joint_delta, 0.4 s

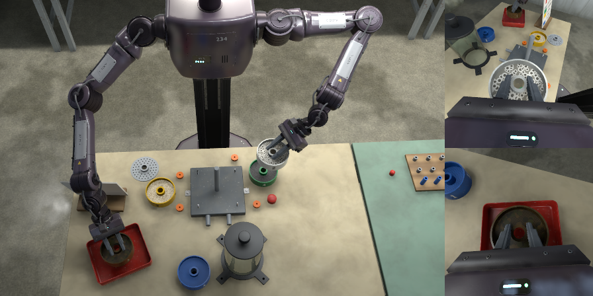R joints 46 48 -59 57 -39 -3 -123, 650 -359 76, 52 24 -82, 42 -91 0, 31. L joints 71 96 -99 128 -28 18 -130, 373 205 239, 27 -72 -64, -94 -35 0, 31. Torso joints 810. Base. Camera 1251 -11 1643, -54 2 -84, 4 100 0

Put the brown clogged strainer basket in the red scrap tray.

R495457482423534528469469 L500501500501500501500469 B500500500
